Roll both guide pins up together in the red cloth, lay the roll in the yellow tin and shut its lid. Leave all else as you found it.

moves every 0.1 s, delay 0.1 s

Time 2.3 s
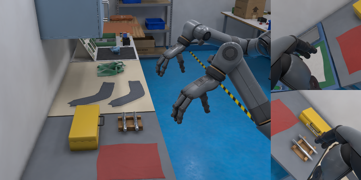C526 R543618543500600500405500469096t517487622i529606624m506607625r482607621e646599579 L547612440500600499595500531096t517513622i529394623m506393625r482393621e621628410

hold
B504500496
B513500484
B525499467
R497502500 B537498451
R497502502 L496502502 B547497441
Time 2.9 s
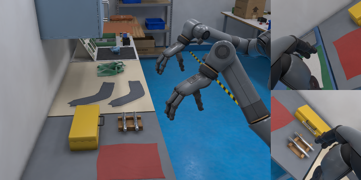C526 R543617547500600500404499473096t517487622i529606624m506607625r482607621e647599578 L542612444499600499596501527096t517513622i529394623m506393625r482393621e614628411

B553497434
B557496430
B557496430
B553497435
B547497443
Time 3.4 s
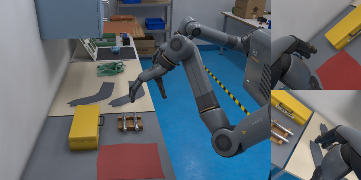C526 R539618574500600500400500501096t517487622i529606624m506607625r482607621e648599575 L510612475500600499600500500096t517513622i529394623m506393625r482393621e575628421

B539498453
R502499499 B528499466
L502499499 B514499484
R502498498 L502498497
R502498497
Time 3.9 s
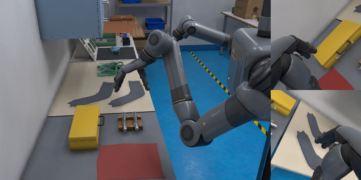C526 R539618587500600499401500514096t517487622i529606623m506607625r482607621e648599573 L497613492500600499599500487096t517513622i529394623m506393625r482393621e552628433

hold
hold
hold
hold
hold
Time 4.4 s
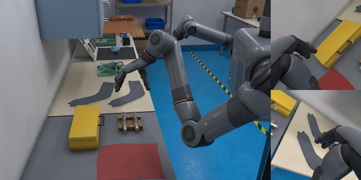C526 R539618586500600500401500513096t517487622i529606623m506607625r482607621e648599574 L498612492500600499599500487096t517513622i529394623m506393625r482393621e552628432

hold
R497501495500500501500t500505501i499495501m500494500r500495500 L499502495t500495501i499505501m500506500r501506500 B500500500
R491504490500499503500t500511502i499489501m500489500r501489500 L496506489t500489502i499511501m500511500r501511500e496504485
R484507483500498505500i499489501m500488500r501488500 L493511479i499511501m500512500r501512500e491505471
R479509476501498507500t500512500i499488500m500488500r501489500 L490515470t500488500i499512500m500512500r501512500e490506460
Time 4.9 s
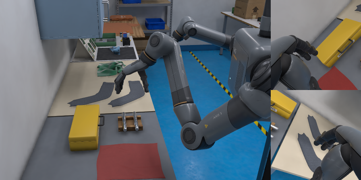C526 R537619584497600499401497513087t517495624i528597625m506599625r483599621e648600573 L497614489499600499599501487087t517505624i528403625m506401625r483401621e552628430

R474512469501498509500t500511500i499488500m500488500r501488500 L488518462t500489500i499512500m500512500r501512500e491505449
R470514465501497510500t500510500i499489500m500488500r501488500 L487520458t500490500i499511500m500512500r501512500e494503443
R468514464500497511500t500512500i499489500m500488500r501488500 L487522456t500488500i499511500m500512500r501512500e503505448
R468515463500497511500t500511500i499489500m500488500r501488500 L487522456500499499500t500489500i499511500m500512500r501512500e513508458
R469515464500497511500t500510500i499488500m500488500r501488500 L487522457t500490500i499511500m500511500r501511500
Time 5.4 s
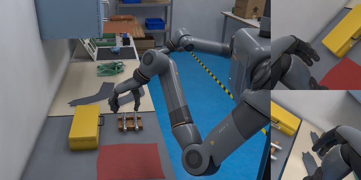C526 R521626566480598500402480508052t517512624i527580625m506580625r484580621e643604574 L491625467499600499599500487052t517488624i527420625m506420625r484420621e549631404

R468515465500497511500t500509500i499488500m500488500r501488500 L486521457t500491500i499505500m500505500r500505500
R468516465500497511500t500509500m500489500r501489500 L486522456t500499500i500502500r500503500
R468516464501497511500t500510500i499494500m500495500r500494500 L486522456501499500500t501487497i499509498m500505499
R468516464501497511500t500502499i500497499r500497500 L486522457t500498500i500501500m500502500
R468515464500497511500t501514496i499489497m500495498r500499500 L486522457t500492498i500505499m500503499
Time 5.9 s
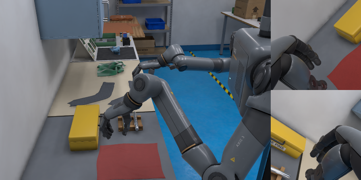C526 R505633548463593499407463502025t517524624i525566625m506565625r486565621e631618570 L484635446500600500599500487033t517479623i526430625m506428625r485428621e560635386

R469516464500497511500t500503500i500499500m500498500 L487523458t499503501i500496501m500499501
R469516464500497511500t500507499i500497500m500498500 L488525461m500499500
R468516464500497511500t501514496i499493498m500495499 L491524468
R469517466500497510500t500498500i500501500m500501500 L494523477i500499500
R470522471500498509500t499494502i500505501 L496518487t500501500
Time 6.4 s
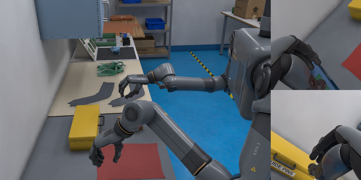C526 R486641526444583497418444497003t518539621i524557623m506560624r486564621e618635554 L477649424500600500599500488031t517477624i526429625m506429624r485429621e570635376

R472526477500498507500 L498513495e506499495
R476529484500499505500 L499507499e503499496
R481528491500499503500
R488522497 L501500500
R493515500
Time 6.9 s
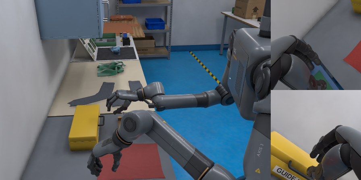C526 R472655516436577495424436494017t517530624i525563624m506564624r486564621e609643536 L476654421500600500599500488032t517477624i526429625m506429624r485429621e573635373

R497508501
hold
R500500500
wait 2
R498502500
R496506500 L500500500
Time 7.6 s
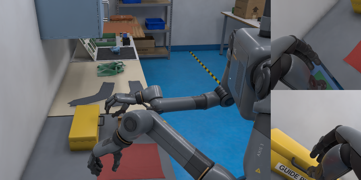C526 R471658516436577495424436494017t517530624i525563624m506564624r486564621e608644534 L476654421500600500599500488032t517477624i526429625m506429624r485429621e573635373

R492511500500499500500
R489514500500498500500
R488516500500498500500
R488516500
R490513499500499500500
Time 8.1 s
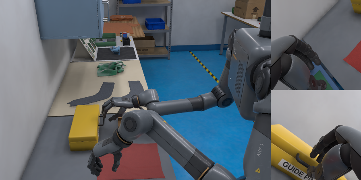C526 R466664516436577494424436492017t517530624i525563624m506564624r486564621e603644533 L476654422500600500599500488032t517477624i526429625m506429624r485429621e573635373

R492511499
R494508499
R496505499
R498502500
hold
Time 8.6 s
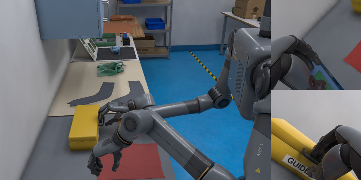C526 R462669516436577493424436492017t517530624i525563624m506564624r486564621e599644530 L476654422500600500599500488032t517477624i526429625m506429624r485429621e573635373

hold
R499497500t500502500i500498500m500498500r500498500
R498493500t501505499m500499500
R497486500500500499500t500502500m500498500r500498500
R495480500500500497500t500504499i500498500m500499500
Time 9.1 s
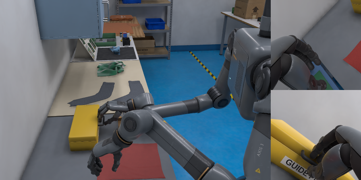C526 R462667516436577493424436492014t517532623i525562624m506563624r486562621e599644530 L476654421500600500599500488032t517477624i526429625m506429624r485429621e573635373

R490471498500500496500t501509498i500496499m500498500r500495500
R484465498500500495500t501513496i500495498m500498499
R478461497500500495500t500498500i500501500m500500501r500501500
R473461497501500494500t499493502m500501500
R468463496501499494500t499490503
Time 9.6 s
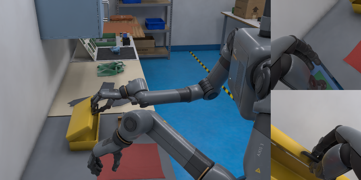C526 R454651515443582494419442492006t517537622i525559624m506561625r486560621e589639541 L476654422500600500599500488032t517477624i526429625m506429624r485429621e573635373

R464467496500499494500t500494502
R460473495500500494500
R458478495501500494500
R459485494501500494500t500502499
R462490495500500495500t500503499
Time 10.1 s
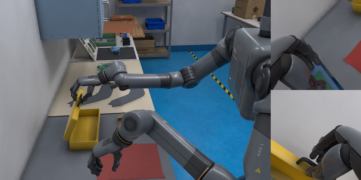C526 R433636513453588495412453490016t517529625i525561624m506562624r486562621e564624543 L476654422500600500599500488032t517477624i526429625m506429624r485429621e573635373

R466495496500500496500t500503499
R471499496500500497500
R477502496500500497500
R483503498
R489502498500500499500
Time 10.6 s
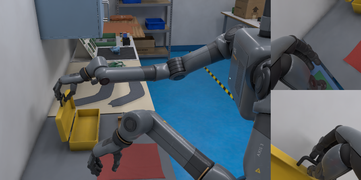C526 R417635511460591495409460490013t517532624i525561624m506562624r486562621e547610534 L476654421500600500599500488032t517477624i526429625m506429624r485429621e573635373

R493502499t500497500i500504500m500503500r500503500
Ri500505500
R499501500t500497500i500503500
hold
hold
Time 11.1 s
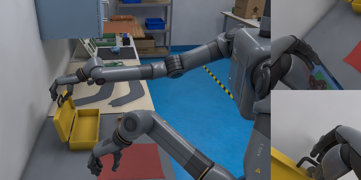C526 R415635510460592495409460490019t517529624i525565624m506564624r486565621e544606531 L476654422500600500599500488032t517477624i526429625m506429624r485429621e573635373

hold
R502496501
R504491501
R509485501
R515482502
R525482504
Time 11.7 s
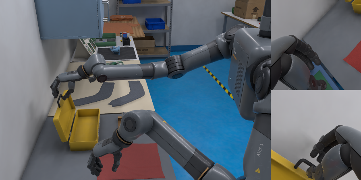C526 R417631511460592495409460490020t517528624i525565624m506565624r486565621e545607533 L476654421500600500599500488032t517477624i526429625m506429624r485429621e573635373

R535487506501500499500t500497500i500503500m500503500r500503500e523518528
R544496507501500497500t500493500i501507500m500507500r499507500
R549505509500500496500
R549514511500501494500
R548520512501501493500
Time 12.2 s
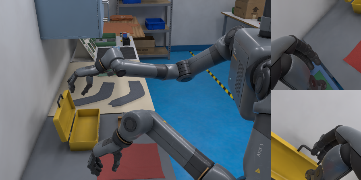C526 R439628515464593496407463490032t517522624i526571624m506571624r485571621e559617546 L476654422500600500599500488032t517477624i526429625m506429624r485429621e573635373

R548524512501501492500
R548526513501501491500
R547527514501501490500
R547527514500501490500e535506518
R547527514500501490500
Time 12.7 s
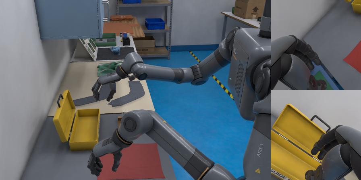C526 R465642522478597498403478492033t517522624i526572624m506572624r485572621e578626556 L476654422500600500599500488032t517477624i526429625m506429624r485429621e573635373

R548527514501501491500
R548527514501500491500
R546526514501500491500
R541524512501501491500
R535520510501501493500
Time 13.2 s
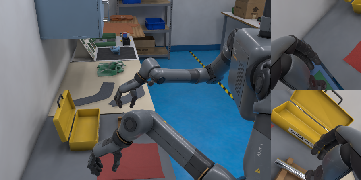C526 R490656529493600500400493493033t517522624i526572624m506572624r485572621e598628563 L476654422500600500599500488032t517477624i526429625m506429624r485429621e573635373

R526515507500501495500
R516509504500500496500
R507504502
R502502501
hold
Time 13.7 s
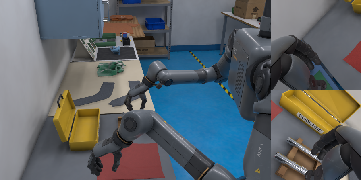C526 R501661532500600500400500494033t517522624i526572624m506572624r485572621e608627566 L476654422500600500599500488032t517477624i526429625m506429624r485429621e573635373

hold
R500504500
R500510500500499500500
R499518501500498500500
R498523501500497500500
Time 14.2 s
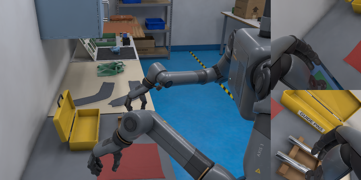C526 R501664532500600500400500493033t517522624i526572624m506572624r485572621e609627565 L476654421500600500599500488032t517477624i526429625m506429624r485429621e573635373

R499526501500497500500
R499526501500498500500
R500522500
R500516500
R500510500
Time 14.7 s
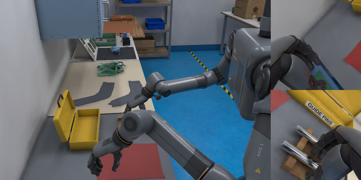C526 R500677532500600500401500489033t517522624i526572624m506572624r485572621e610629563 L476654422500600500599500488032t517477624i526429625m506429624r485429621e573635373

R500506500
R500503500
hold
hold
Rt500503500i500498500m500498500r500496500
Rt500505500i500496500m500496500r501494500
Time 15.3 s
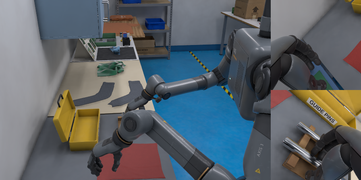C526 R500679532500600500401500489033t517522624i526572624m506572624r485572621e610630562 L476654422500600500599500488032t517477624i526429625m506429624r485429621e573635373

Rt500505500m500496500r501494500
Rt500505500i500496500m500496500r501494500
Rt500504500i500496500m500496500r501494500
Rt500504500i500496500m500496500r501494499
Rt500504500i500496500m500496500r500498499
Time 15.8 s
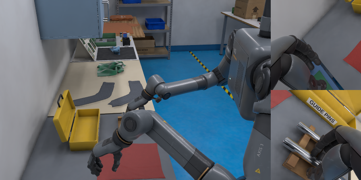C526 R500679532500600500401500489023t517528624i525567624m506567624r486564621e610630562 L476654422500600500599500488032t517477624i526429625m506429624r485429621e573635373

Rt500504500i500496500m500496500
Rt500499500i500496500m500496500
Ri500496500m500496500
Ri500496500m500495500
Ri500496500m500495500
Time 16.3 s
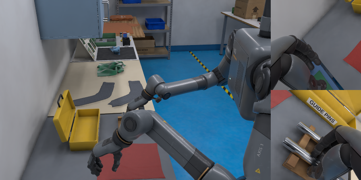C526 R500679532500600500401500489014t517530624i525561625m506560625r486561621e610630562 L476654422500600500599500488032t517477624i526429625m506429624r485429621e573635373

Rt500502500i500499500m500499500r500501500
Rt501511497i500496498m500498498r500499500
Rt502519494i499492496m500496497
Rt503524491i499489495m500494496r500498499
Rt503522492i499489496m500493497r500498499
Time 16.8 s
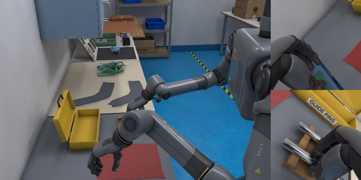C526 R500680532500600500401500489011t517531623i525558624m506559625r486561621e610630562 L476654422500600500599500488032t517477624i526429625m506429624r485429621e573635373

Rt502520493i499489496r500497499
Rr500498500
hold
Ri499488496
hold
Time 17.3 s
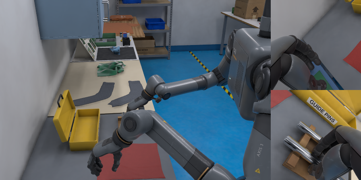C526 R500680532500600500401500489007t517534623i525558624m506558624r486560621e610630562 L476654422500600500599500488032t517477624i526429625m506429624r485429621e573635373

Rm500493497r500497499
R501498500
hold
R500498500
hold
hold
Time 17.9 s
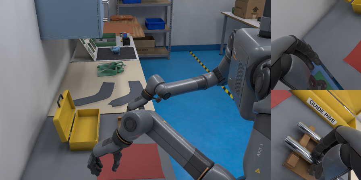C526 R500679532500600500401500489007t517534623i524558624m506558624r486560621e610630562 L476654422500600500599500488032t517477624i526429625m506429624r485429621e573635373

hold
R501494499
R501489499
R500484496
R499480490
R498480480
